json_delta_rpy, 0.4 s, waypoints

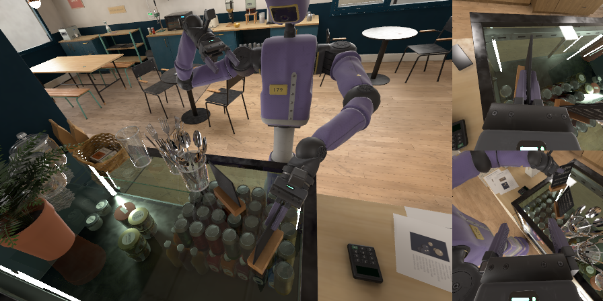R 220 -171 321, 50 69 -52, 82 -57 5, 68. L 590 21 123, 79 -36 -50, -34 -93 12, 4. Camera 828 47 542, -70 -30 -65, -29 95 -13

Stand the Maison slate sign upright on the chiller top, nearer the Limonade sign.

{"right": {"position": {"x": 0.6, "y": -0.4, "z": -0.1}, "rotation": {"roll": 0.0, "pitch": -0.1, "yaw": 0.0}}, "left": {"position": {"x": -0.1, "y": -0.2, "z": -0.2}, "rotation": {"roll": 0.1, "pitch": 0.3, "yaw": -0.3}, "grip": 0.44}}
